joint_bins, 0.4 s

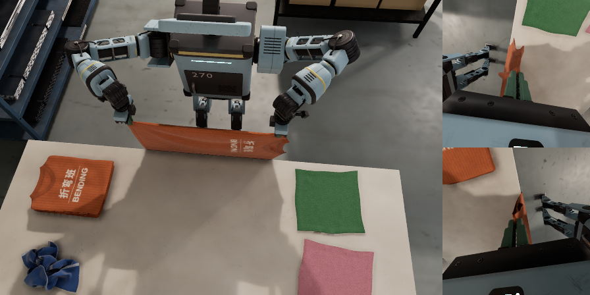R joints 129 67 -101 119 -73 98 -38, 364 -327 1156, -2 0 -100, -100 1 1, 5. L joints -19 129 36 119 120 -75 136, 371 301 1155, 0 0 -100, 100 -1 0, 3. Torso joints 505. Base. Camera 1093 173 2418, -45 -7 -89, -10 99 -3

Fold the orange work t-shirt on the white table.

86 138 211 146 121 154 143 14 177 132 104 145 136 140 127 0 98 128 128 128
